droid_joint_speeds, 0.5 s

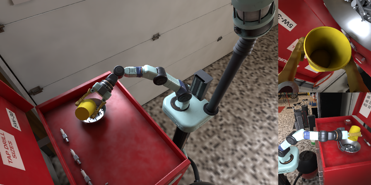R joints 28 35 47 63 48 -99, 577 -104 1491, 93 26 -25, -35 77 -53, 69. Torso joints 973. Camera 657 401 2181, -36 -51 -78, -81 59 0

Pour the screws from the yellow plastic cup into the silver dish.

[-0.19, -0.34, 0.37, -0.34, -0.22, -0.66, 0.40, 0.000]
